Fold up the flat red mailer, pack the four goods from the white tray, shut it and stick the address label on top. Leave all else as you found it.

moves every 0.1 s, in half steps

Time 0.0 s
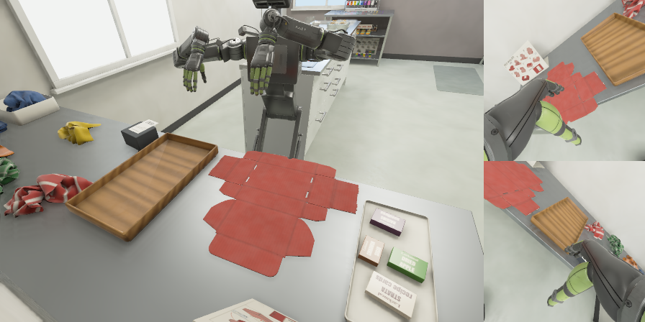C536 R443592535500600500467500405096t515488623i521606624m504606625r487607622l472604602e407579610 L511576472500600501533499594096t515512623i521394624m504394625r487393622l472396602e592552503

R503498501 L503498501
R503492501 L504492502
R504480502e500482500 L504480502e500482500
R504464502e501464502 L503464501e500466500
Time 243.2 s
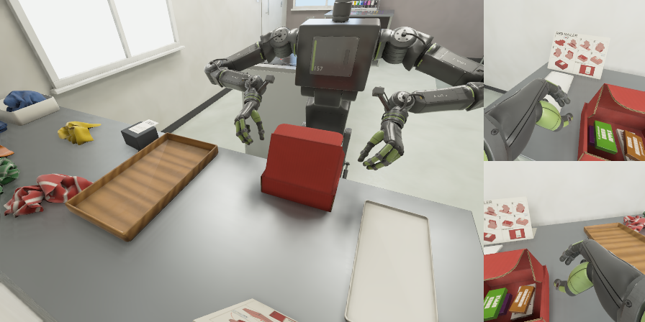C536 R506602428535573441424486437040t515519625i524574626m506575626r490541566l479539560e464577534 L587608392434573482490516598020t515470624i524436625m506434625r490460565l479461559e692572434

R504446478523474506500 L493490476510528483500t500495499i500503499m500503499r500500499l500500499
R510438476522472504500t500498500i500502500m500502500 L489494476510530486500t500501500i500499500m500500501r500500501l500500501
R514434474522470504500 L486496476511532488500t501494499i500503499m500503499r500500499l500500499
R519438475522472504500t500497500i500502500m500502500 L486496476510532490500t500502500i500499500m500499500r500500501l500500501e484470480
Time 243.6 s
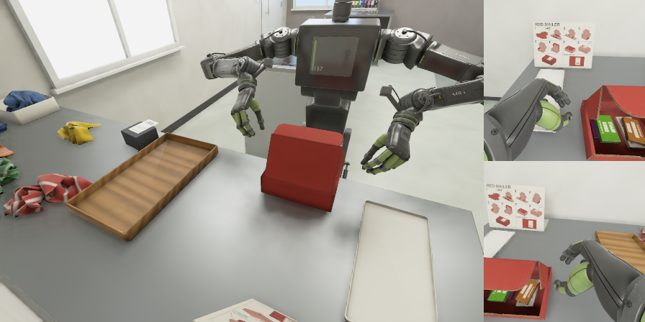C536 R508590423541583462439494421044t515518625i524576626m506576626r490541566l479539560e462569524 L584607386441580503514507599016t515467623i524437625m506436625r490460565l479461559e690566431

R526442475521472505500 L486496476510534490500t500495499i500503500m500503499r500500499l500500499
R543454474516476506500t500497500i500503500m500502500 L483494475509534489500t500503501i500499501m500499501r500500501l500500501
R561472473509482506500i500502500e519482424 L483494475509534489500t500495499i500502499m500503499r500500499l500500499
R577488472503488505500t500498500i500502500m500502500 L484496477510534490500t500504501i500499500m500499500r500500501l500500501
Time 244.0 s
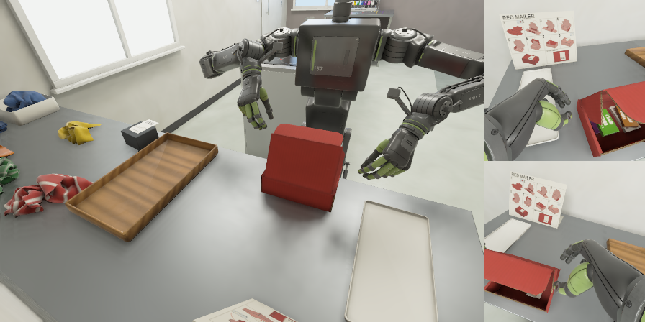C536 R517580417542589480454502411049t514515625i524579626m506579626r490541566l479539560e465564508 L581607381450583523538497592014t515466623i524439625m506437625r490460565l478461559e684560425

R591500470502492506500 L483496478510534490500t500497499i500503499m500502499r500499500l501500500
R599508472499494506500t501498500i500502500m500502500 L483494478509534489500t500501501i500501501m500501501r500500501
R601510470499494506500 L483494478509534489500t500499501i500502501m500503501
R582506478499494506500 L478496481509532492500t500499501i500502501m500503501
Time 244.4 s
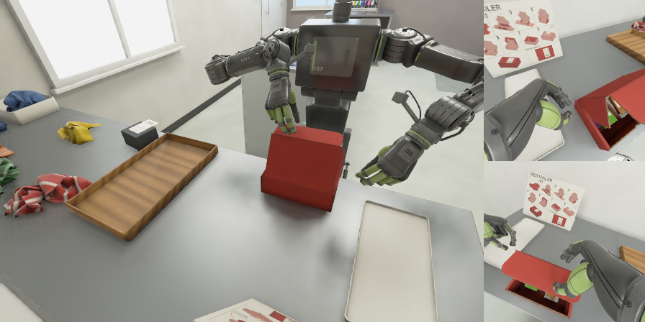C536 R538582410539590483460501409053t515513625i524581626m506580626r490541566l479539560e475565489 L578606376465584541560486579011t515465624i524440625m506439625r490460566l479461559e673560418

R539500490t500499500 L472502483507530493500t500501500i500501500m500499500
L459510489506524494500t500495499i500504499m500503499r500500499
R496498505 L440524500504514495500t500498500i500502500m500503500r499500500
L422534507501506497500t500497499i500502499m500502499
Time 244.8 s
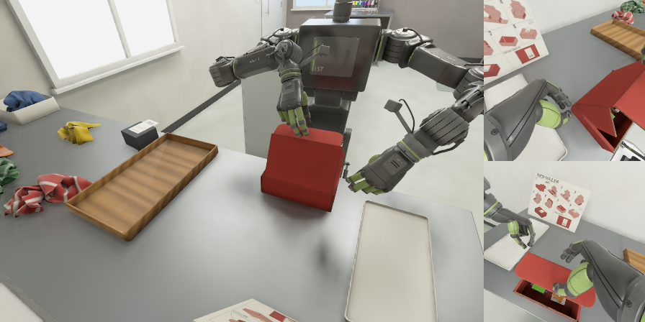C536 R543582409538591484461500408054t515512625i524581626m506581626r490541566l479539560e477565485 L569609373476583551572480566005t515463624i524443625m506441625r490460566l479461559e656562413

L416542508499502498500t500500501i500502501m500502501r500500501e416516490
L416546511t500498500i500504500m500504500e417516496
L421544512t500498501m500503501
L431544515t500496500i500505499m500505500
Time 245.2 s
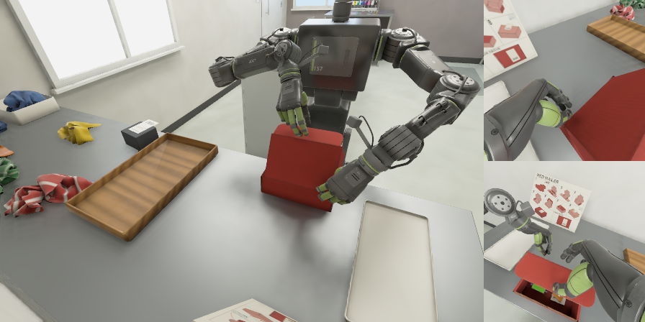C536 R543582409538591484461500408054t515512625i524581626m506581626r490541566l479539560e477565485 L550619375478583552573479565000t515461624i524447625m506445625r490460566l479461559e639566412

L443540519i500503500m500505500
L456536520t500499500i500501500m500501500
L471530522t500493498i499504499m500503498r500500499
L484522523t501486495i498507497m499506497r500500497l500500498
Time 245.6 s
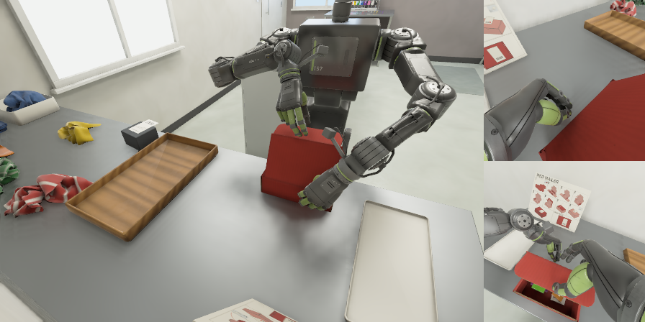C536 R543582409539591483461500408054t515512625i524581626m506581626r490541566l479539560e477565485 L540628379478583551573479565000t515459624i524449625m506448625r490460566l479461559e630571414

L499516523t502480492i497510496m499509495l500500497
L505508521t501488496i498506498m500505498r500500497l501500497
Lt500498500i500502500m501500500r500500497l501499497
Lr500500497
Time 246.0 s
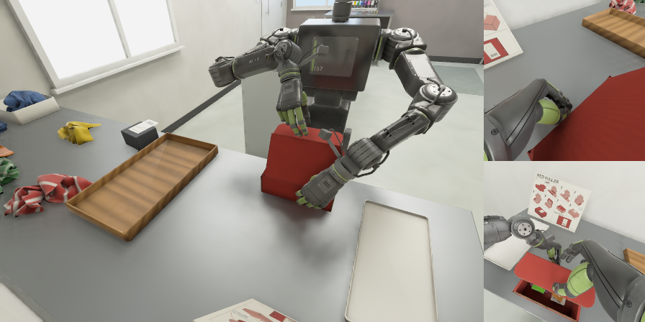C536 R543582409538591483461500408054t515512625i524581626m506581626r490541566l479539560e477565485 L540631382478583551573479566000t515456624i524449626m507449625r490460563l479461556e631573414

Lt500498499i500502499m499501500r500500497l500500498
Lt500498499r500499498l500500499
Lr500499500l500500501
hold
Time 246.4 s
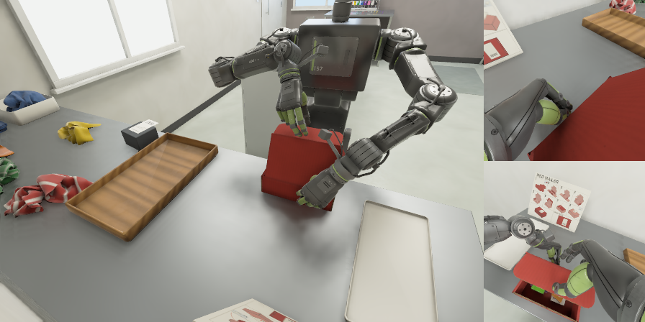C536 R543582409539591483461500408054t515512625i524581626m506581626r490541566l479539560e477565485 L539631382478583551573479566000t515458624i524451625m506449625r490460560l479460554e631573414

R504498502 L503496505i500499500r500499502
Ll500500501
hold
hold
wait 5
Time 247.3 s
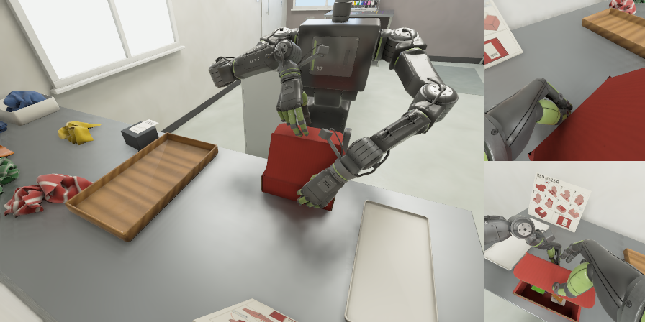C536 R543582409539591483461500408054t515512625i524581626m506581626r490541566l479539560e478565485 L540631382478583551573479566000t514459624i523452625m506450625r491459562l479460556e632572414

hold
Lt500497498
Li501498500
Lm501502499
Lr499500499
Ll500500499
R501512502498502501500 L503496508500502500500
R503530501496506501500e499516506 L505496511500506500500r500500499
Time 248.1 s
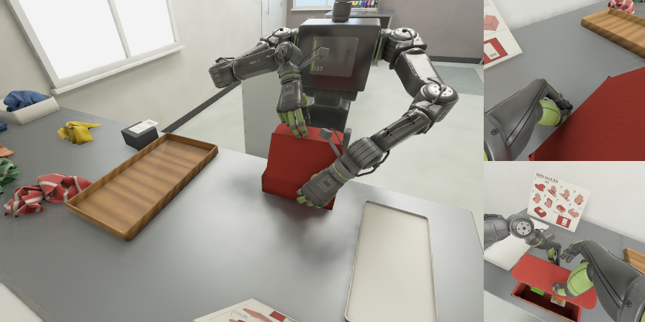C536 R543585408538591482460499409054t515512625i524581626m506581626r490541566l479539560e478565485 L540630383478583551574479564000t514459624i524452625m507450625r490459561l478460555e632572414

R506536506494504502500e498520508
R507536510495502503500e498522508
R505536511495500503500 L502498503m499501500
R504536509495500503500
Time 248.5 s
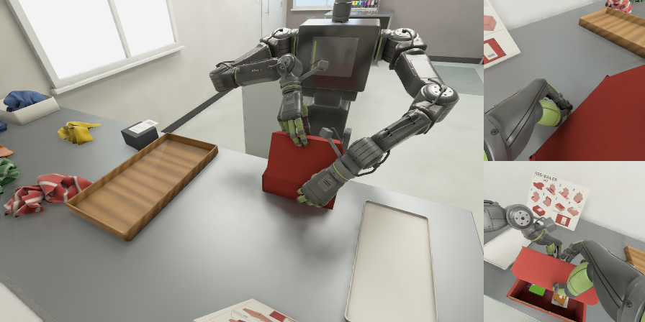C536 R544593410536591478458495409054t516512625i524581626m506581626r490541566l479539560e477570487 L540630383479583552574479563000t514459623i524452625m506450625r490459561l478460555e632573414

R503538505495500503500
R502538503
R501548504498500501500t499502500 Lm500501499
R502562506497500499500t499503500r500500503
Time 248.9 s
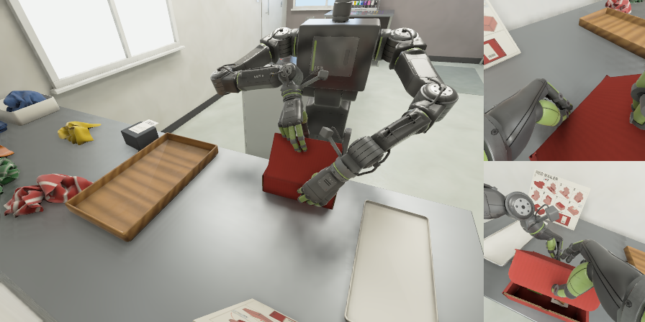C536 R545600411534591475459490409059t515507625i524581626m506581626r490540564l479539559e477574489 L541630384479583552574479564000t514458623i524452625m506450625r490459561l478460555e632573414

R502554503493500500500
R502540506491500501500t499508500r500500503
R502526506t499508500
Rt499509500
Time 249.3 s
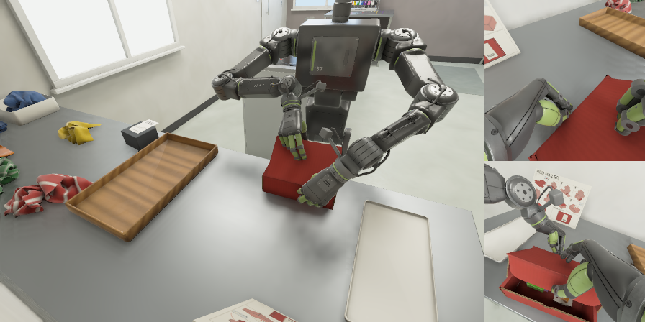C536 R545607411534590471459487410058t515508625i524581626m506581626r490540567l479539560e478580493 L540630383479583552574479564000t514458623i524452625m506450625r490459561l478460555e632573414

Rt499509499 Li500499500
Rt499510499
Rt499510499r499500500
hold
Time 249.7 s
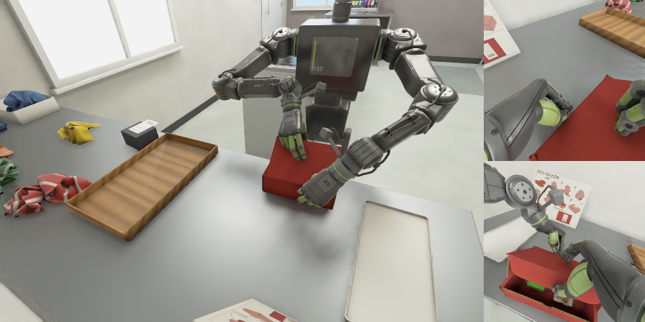C536 R545607411534590472459487410056t515510624i524581626m506581626r490540566l479539560e478580493 L540630383479583552574479564000t514458623i524452625m506450625r490459561l478460555e632573414

hold
Rt499510500 Li501498500
hold
R498502501r500499500
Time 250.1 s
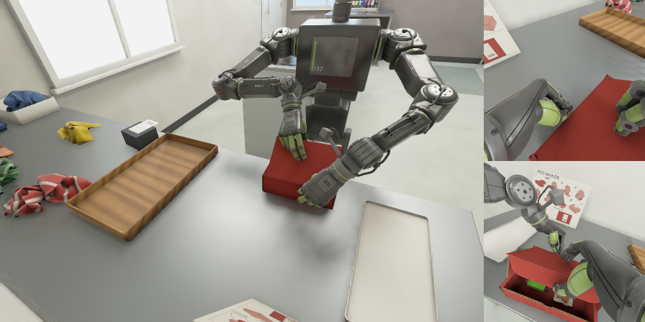C536 R545607411533590472459487410054t515512624i524581626m506581626r490540566l479539560e478580493 L540630383479583552574479564000t514458623i524452625m506449625r490459561l478460555e632573414

R503506508503498498500
R507512514506498498500e497498502
R507518517492498503500t500508499r501499500
R508524519480500509500
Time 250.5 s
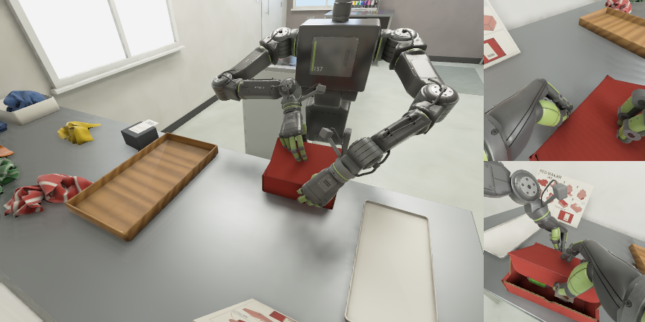C536 R546611414532590470461483409053t514514625i524581626m506583626r490540567l479539560e477581494 L540630383479583552574479563000t514459623i524452625m506450625r490459561l478460555e632573414

R509526520478500510500t500507499
R510526518480500509500
R508528516480500506500m500497499
R508526516485500506500t501504499i500502500m500498499r500500499
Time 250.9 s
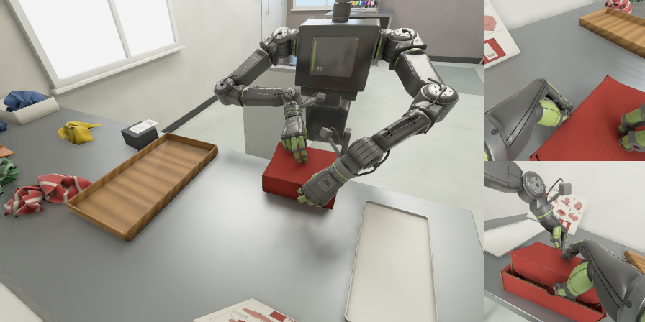C536 R547616417527586456463467413055t514514624i524581626m507586626r490540567l479539560e478588499 L540630384479583552574479564000t514459623i524452625m506450625r490459561l478460555e632573414

R509516513498502504500t501503500
R508506509507502503500t501500500i500504500m499497499
R506500506511502502500t501500500
R506500506511502502500t501498500i500504500m499495500
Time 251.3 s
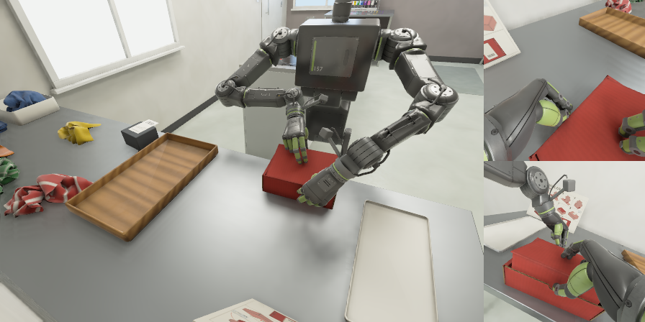C536 R548617418523588459462469413061t515511624i524585626m507591625r490540566l479539560e479590498 L540630383479583552574479564000t514459623i524452625m506450625r490459561l478460555e632573414

R508502504511502502500t501497500m499493500
R506504506514502503500t501496500m499492500e507490478 L504490499
R503512505513502498500t500496500e504492485 L520460487e511476495
R503522505512502497500m499493499 L538432474500498500500e529460490
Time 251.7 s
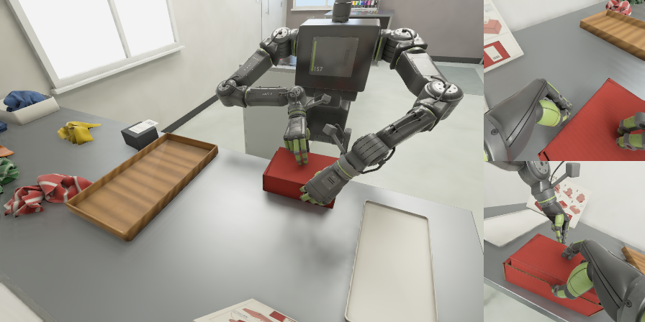C536 R549619419523591466461476411065t515508624i524587626m506589625r490540566l479539560e480589495 L543625381479583552574479564000t514459623i524452625m506450625r490459561l478460555e634571413

R503526505511500495500m499493499 L554428476500496500500
R503524505511500495500 L566440487
R501514504 L579448495
R501504504m500495501 L585456500
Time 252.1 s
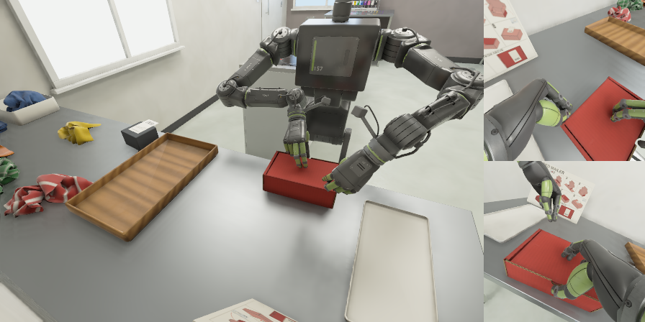C536 R549621419524592469461480410065t515507624i524587626m507587624r490540566l479539560e481589495 L558612378478583551573480565000t514459623i524452625m506450625r490459561l478460555e647564412

R498474504504498499500 L584460503497502499500
R494444506506496501500t500502500m500497501 L578466512494506499500
R482432510504492502500t500501500i500499500e476452497 L568472522489510498500t500499500i502493502m500499500r500500501l501500501e566480516
R471446517504484507500i500501499m500500501 L556478532486514497500t500505500i502492501m500494500r500500502l501501503e556478515
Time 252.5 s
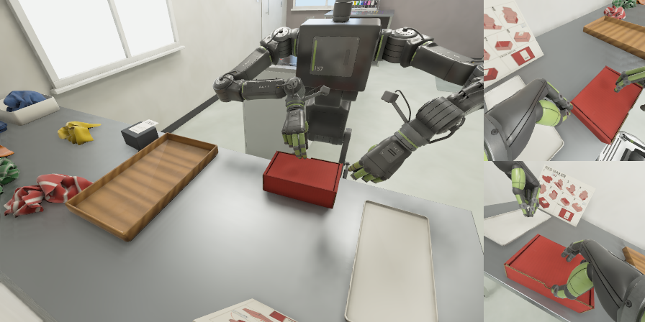C536 R547611421524593474466483408063t515508624i524587626m506584625r490540566l479539560e478583494 L575606381481586547576483563000t514459623i524450626m506449625r490459561l479460555e664560415

R461462524506476508500t500507500i500497500m500496500l500500499 L544482540481518496500t500508501i501493500m500492501r500499504
R451474528507472510500t500505500i500495500m500497500l500499500 L536488546476520497500t500509500i501490500m500492500l500501503
R446480531506470513500i500494500 L533488548473520496500t500508500i500489500m500493500r500500502
R443484534507468514500t500507500m500496500 L533490548475520495500i500490500m500494500r500501501l500500502
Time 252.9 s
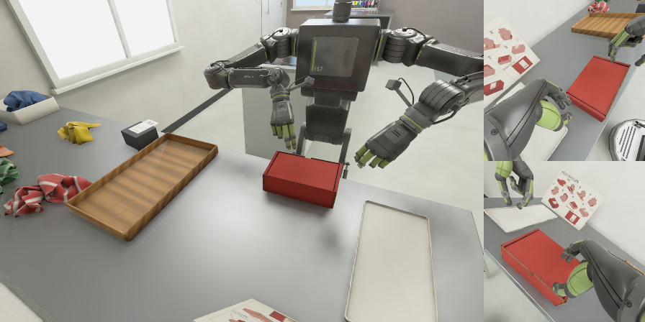C536 R536606427519597483488485402054t516512624i524582625m506581625r490540566l479539560e469573504 L584603390489594532584492553014t514468624i525439626m506440625r490459565l479461559e676557420

R446486534507466514500t501519497i499491499m500489498r500501498l500501498 L533490548475522495500t500505501i499494500m500495501r500501501
R445486533507466514500t499504500i500495500m500495500r500500501l500501500 L533490548473522496500t501505500i499494499m500494500
R445488533509466513500t499500500i500499500m500499500r500500501 L533492548473522496500t501504501i499496500r500501501
R446488534509466513500t500503500i500496500m500497500r499500500l501500500 L533492548475522495500t501505500i499495500m500494500
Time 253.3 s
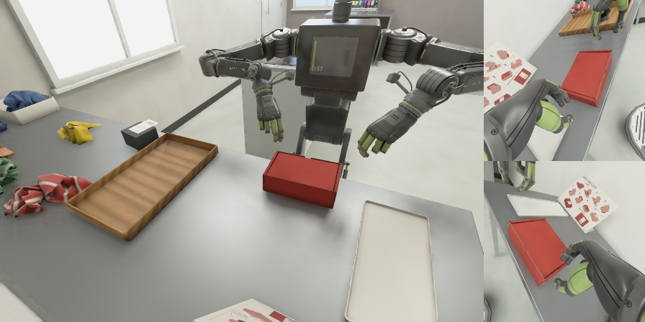C536 R523604435512599492515490402041t515520624i524577625m506575625r490540566l479539559e462564518 L591602399497599513592498539026t515474624i524433625m506433625r490460566l479461560e686555425

R447488536507466514500t500500501i500496500m500498500r499500500l500500501e488466549 L534492550475522495500
R449486535507466514500t501507499m500496499r500500499l500500499e490466543 L530492545478518496500i500498500
R446486534507466514500t500500501i500496501m500498501r500500501l500500501e494474538 L518496526486510497500
R452490533508470512500t500510498i500496499m500496499r500500499l500500499 L506498508497504499500
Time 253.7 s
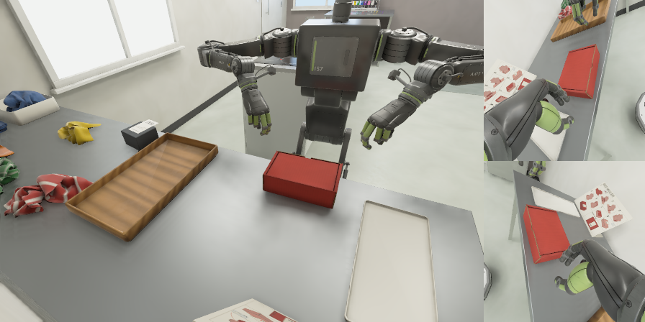C536 R511601442502600499540498408031t516525624i524571626m506571625r490540566l479539559e460557528 L596601406500600499596500529032t515476624i524430626m506430625r490460566l479461560e693554431

R472492519504482507500t501521494i499490497m500490497r500500497l501500498
Rt500505499i500496499m500497499r500500499l501500500
Rt499492502i500502501m500502502r500500501l500500501
Rt499485504m500506503
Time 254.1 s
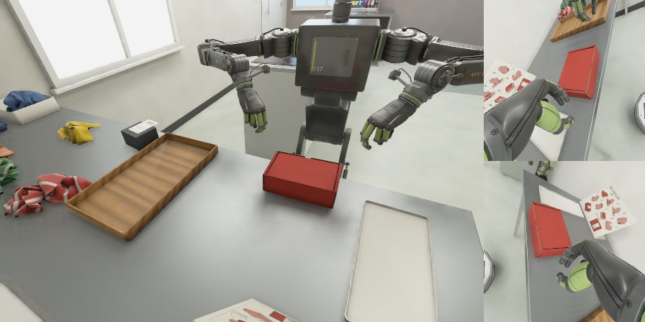C536 R509601443500600500545500410023t515530623i523568625m506568625r490540565l479539559e460556531 L596601406500600500596500529032t515476624i524430626m506430625r490460566l479461560e693554431

hold
hold
B499497499
B495489498
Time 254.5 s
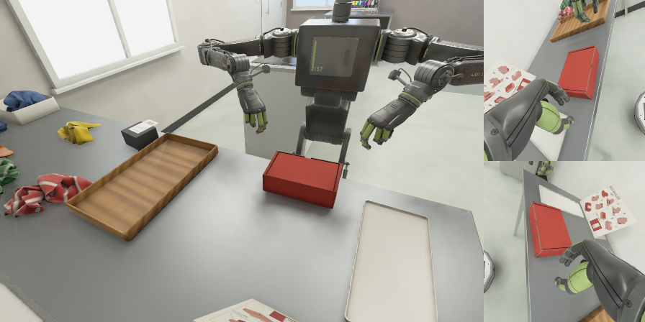C536 R508601444500600500544500410031t515524625i523570625m506570626r490540566l478539559e460556531 L595601406499600501596500528032t515476624i524430626m506430625r490460566l479461560e692554431

B491477497
B486466496
B482457494
B479450493
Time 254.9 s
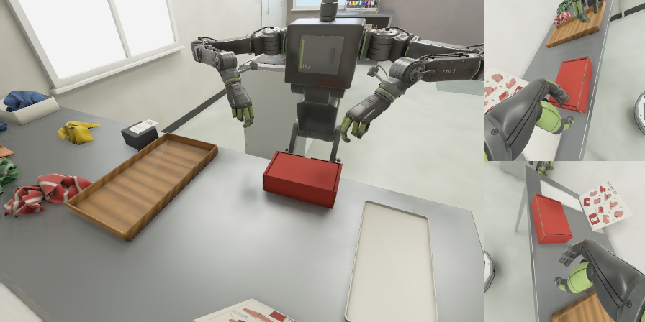C536 R495601458500600500543500410031t515524625i523570625m506570626r490540566l478539559e449556544 L581601419500600500596500527032t515476624i524430626m506430625r490460566l479461560e680554440

B478446493
B476442492
B476442492
B476443492
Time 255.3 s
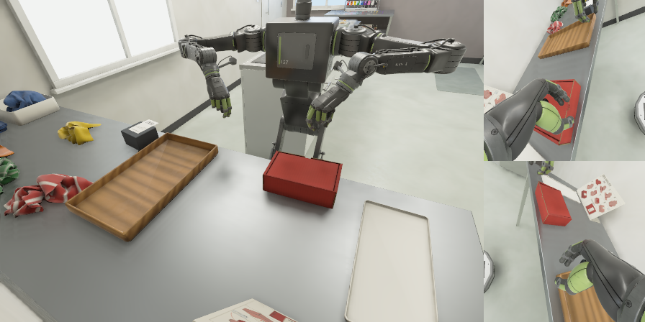C536 R474601480500600500541500409031t515524625i523570625m506570626r490540566l478539559e431556566 L560601439500600500597500525032t515476624i524430626m506430625r490460566l479461560e660554458

B477446492
B480452493
B483459494
B487468496
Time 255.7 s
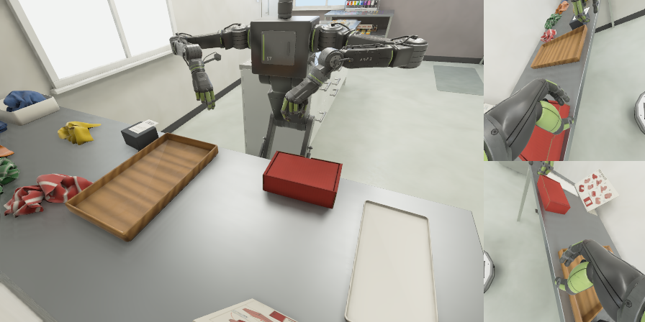C536 R457601499500600500539499408031t515524625i523570625m506570626r490540566l478539559e416556587 L542600457500600500597500523032t515476624i524430626m506430625r490460566l479461560e642554474

B491478497
B495489498
hold
hold
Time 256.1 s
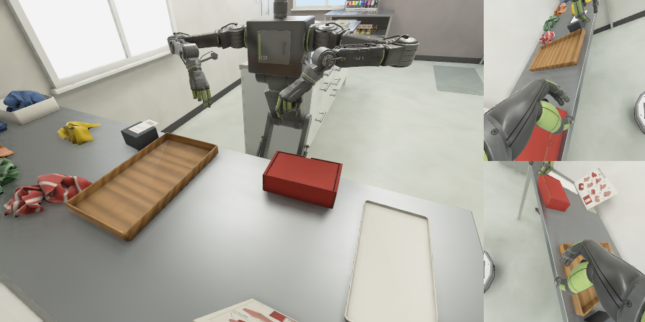C536 R455601503500600500539500408031t515524625i523570625m506570626r490540566l478539559e412556592 L539601460500600500597500522032t515476624i524430626m506430625r490460566l479461560e638554478

hold
hold
hold
hold
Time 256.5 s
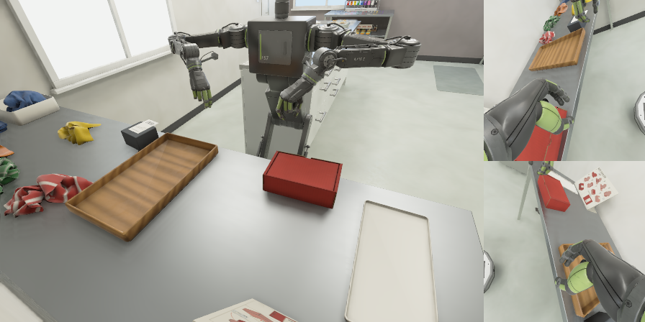C536 R455601503500600500538500408031t515524625i523570625m506570626r490540566l478539559e412556593 L539601460500600501598500522032t515476624i524430626m506430625r490460566l479461560e637554478

hold
hold
hold
R497498502498502501500
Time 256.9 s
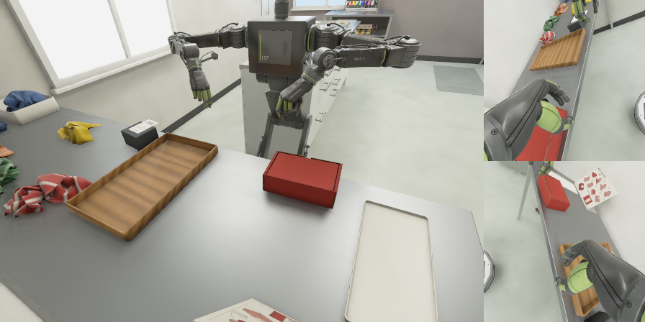C536 R455601503500600500538500408031t515524625i523570625m506570626r490540566l478539559e412556593 L539601459500600500597500522032t515476624i524430626m506430625r490460566l479461560e637554478

R475498512489512502500
R452500523479522502500
R440502526477526501500
R440502526476526504500
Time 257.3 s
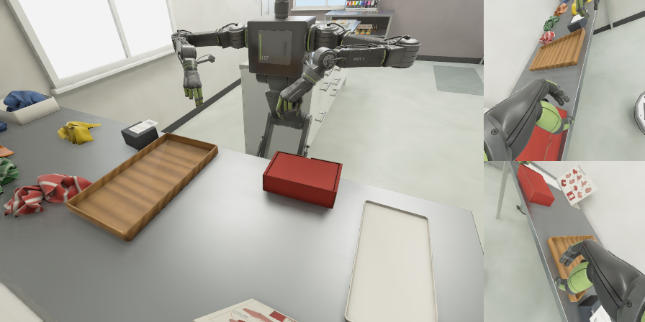C536 R444601506498599486523487404031t515524625i523570625m506570626r490540566l478539559e413556606 L539601460500600500597500522032t515476624i524430626m506430625r490460566l479461560e637554478

R441502523476528504500
R440502522476528504500
R441502523475528505500
R442502522475530505500
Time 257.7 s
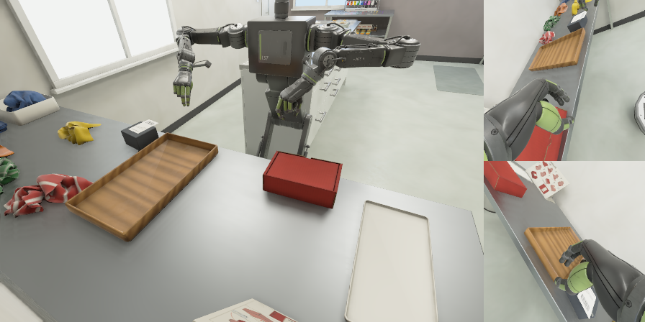C536 R430602510490594469502469405031t515524625i523570625m506570626r490540566l478539559e417553620 L539601459500600500597500522032t515476624i524430626m506430625r490460566l479461560e637554478

R444502524473530504500
R444502524473528504500t500501500m500499500
R442502522475528505500
R441502520475528505500
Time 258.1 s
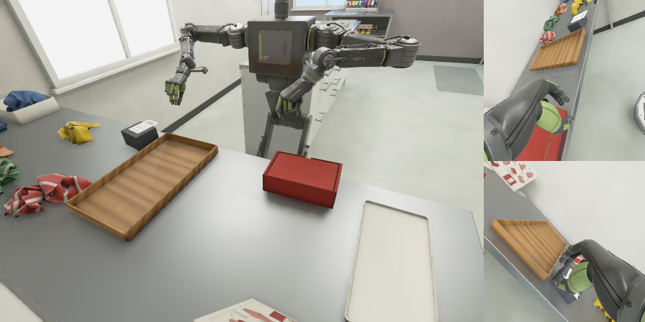C536 R417603514479587455483451414030t515524625i523570625m506569626r490540566l478539559e421550629 L539601460500600500597500522032t515476624i524430626m506430625r490460566l479461560e637554478

R443500519472528505500
R444498521473528504500i500499500
R446498520475528505500
R446500520475528505500
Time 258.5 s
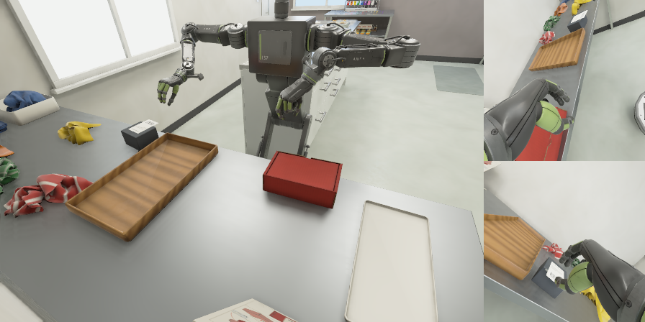C536 R403603518466576445468436431029t515525625i523569625m506569626r490540566l478539559e423550631 L539601460500600500597500522032t515476624i524430626m506430625r490460566l479461560e637554478

R446500520475526505500
R452500518476524504500
R472500512487514502500
R492498506496504501500
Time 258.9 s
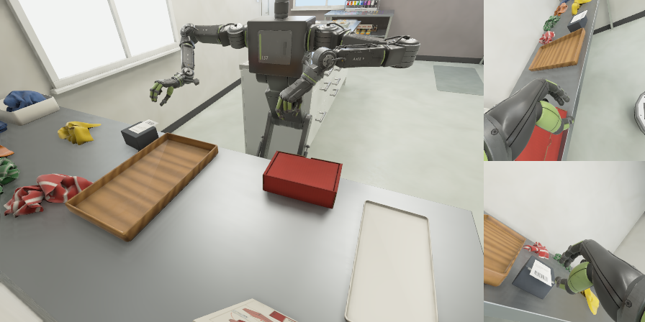C536 R394604521457568441460427445029t515525625i523569625m506569626r490540566l478539559e422552629 L539601460500600500597500522032t515476624i524430626m506430625r490460566l479461560e637554478

R501496502
hold
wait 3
L503500501
hold
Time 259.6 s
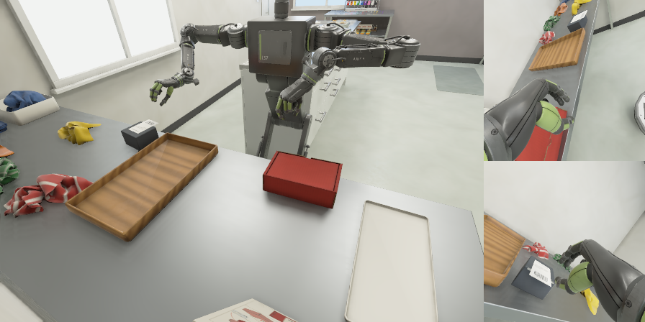C536 R394604521457568441460427445029t515525625i523569625m506569626r490540566l478539559e422552629 L539601459500600500598500522032t515476624i524430626m506430625r490460566l479461560e637554478

L503498501
hold
hold
R500534493490500510500
R498570482480500516500
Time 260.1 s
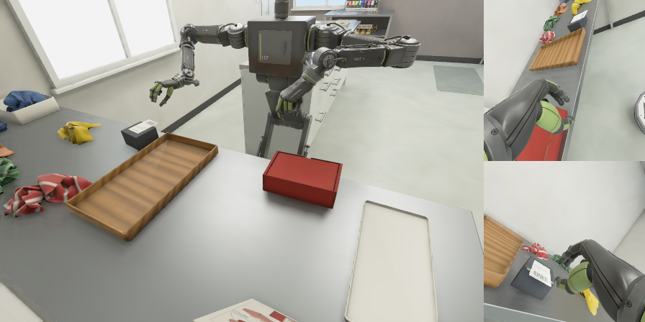C536 R393606520455565439462424448029t515525625i523569625m506569626r490540566l478539559e420553626 L539601459500600500597500522032t515476624i524430626m506430625r490460566l479461560e637554478

R496576476477496516500
R492566474478496515500e474546411
R489548469488498511500e482536423
R481522465494500506500
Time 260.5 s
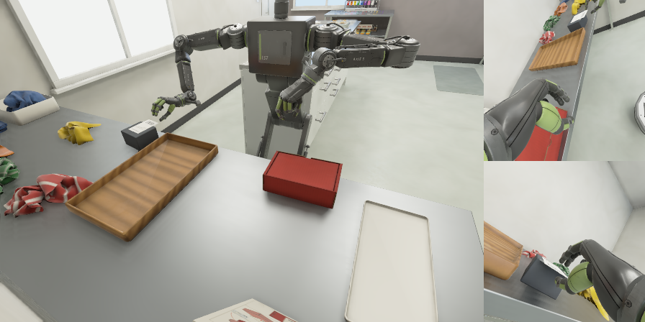C536 R390621513450550429471414459029t515525625i523569625m506569626r490540566l478539559e414563608 L539601459500600500597500522032t515476624i524430626m506430625r490460566l479461560e637554478

R478512467
R479504469
R488500482
hold
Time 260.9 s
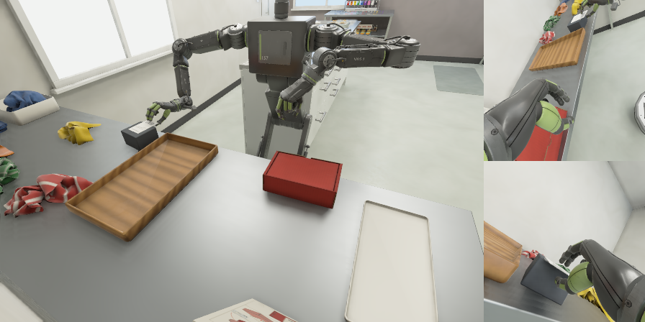C536 R386623507450550429471413460029t515525625i523569625m506569626r490540566l478539559e414565602 L539601459500600500597500522032t515476624i524430626m506430625r490460566l479461560e637554478

hold
Rt500505500i500496500m500494500
hold
Rt500505500i500496500m500494500
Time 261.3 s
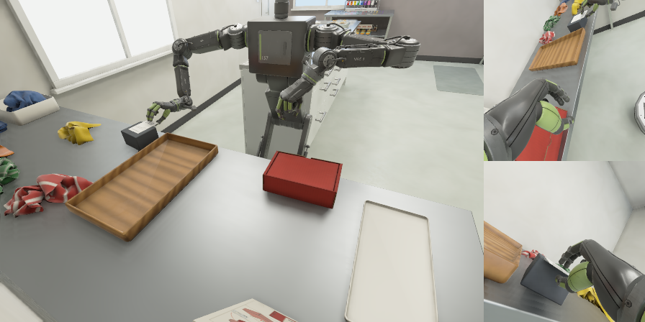C536 R386623507450550429471413460021t515529625i523565625m506564626r490540566l478539559e414565602 L539601459500600500597500522032t515476624i524430626m506430625r490460566l479461560e637554478

Rt500505500i500496500m500494500
Rt500504500i500496500m500494500
Rt500505500i500496500m500494500
Rt500505500i500496500m500494500
